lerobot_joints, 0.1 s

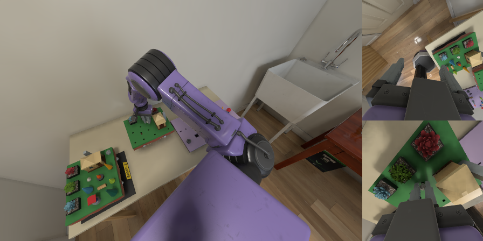R joints 123 -12 -10 82 35 -50 50, 569 -227 118, 0 0 -100, -75 -66 0, 15. L joints 153 85 46 117 54 132 -167, 400 390 341, 0 0 -100, 50 -87 0, 94. Torso joints 831. Base. Head -45 53. Camera 102 -53 718, 42 -43 -80, -71 -70 0
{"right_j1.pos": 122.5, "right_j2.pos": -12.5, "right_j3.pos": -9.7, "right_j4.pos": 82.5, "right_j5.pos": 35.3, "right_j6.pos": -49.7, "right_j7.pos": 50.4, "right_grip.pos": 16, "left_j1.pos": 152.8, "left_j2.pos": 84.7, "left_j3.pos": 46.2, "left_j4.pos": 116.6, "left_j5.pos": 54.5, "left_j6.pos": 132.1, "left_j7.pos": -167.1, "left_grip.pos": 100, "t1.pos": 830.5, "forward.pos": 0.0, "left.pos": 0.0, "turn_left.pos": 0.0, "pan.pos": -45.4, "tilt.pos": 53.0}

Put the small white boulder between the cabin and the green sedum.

{"right_j1.pos": 120.5, "right_j2.pos": -12.3, "right_j3.pos": -9.8, "right_j4.pos": 81.6, "right_j5.pos": 35.0, "right_j6.pos": -48.2, "right_j7.pos": 49.9, "right_grip.pos": 0, "left_j1.pos": 152.8, "left_j2.pos": 84.6, "left_j3.pos": 46.2, "left_j4.pos": 116.6, "left_j5.pos": 54.6, "left_j6.pos": 132.0, "left_j7.pos": -167.1, "left_grip.pos": 100, "t1.pos": 830.5, "forward.pos": 0.0, "left.pos": 0.0, "turn_left.pos": 0.0, "pan.pos": -45.4, "tilt.pos": 53.0}
